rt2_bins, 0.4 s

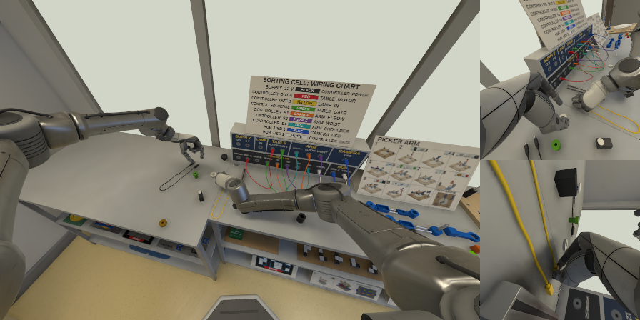R 699 42 814, 72 -28 -63, 36 93 0, 0, tips 17 41 134, 17 61 136, 7 47 74, -11 44 66. L 690 182 984, -27 -25 -93, -58 81 -5, 17, tips 15 -27 134, 17 -74 135, 7 -47 80, -11 -43 71. Base. Camera 138 -1 1500, 72 -3 -70, -3 -100 0

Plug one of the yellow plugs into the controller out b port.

0 128 128 145 128 128 128 255 128 127 129 127 129 129 128 128 124 128 129 125 128 128 128 128 128 128 212 128 128 128 128 128 128 128 128 128 128 128 128 128 128 128
